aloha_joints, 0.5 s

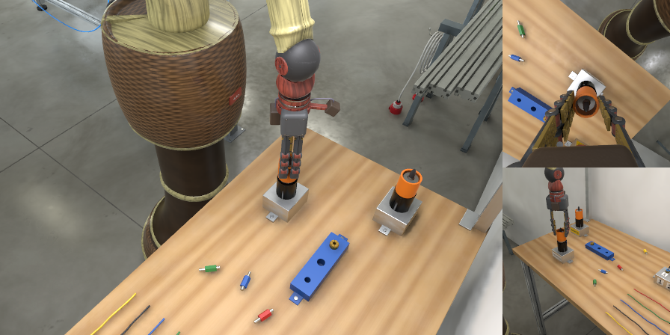R joints 22 13 44 100 0 23 126, 462 -177 160, 0 0 -100, -52 86 0, 45. Torso joints 410. Base. Camera 738 -794 883, -35 57 -74, 85 52 0
[0.391, 0.232, 0.771, 1.739, 0.000, 0.394, 2.208, 0.34, 0.410, 0.000, 0.000, 0.000]

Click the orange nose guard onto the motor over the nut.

[0.389, 0.274, 0.789, 1.714, -0.004, 0.358, 2.214, 0.27, 0.410, 0.000, 0.000, 0.000]
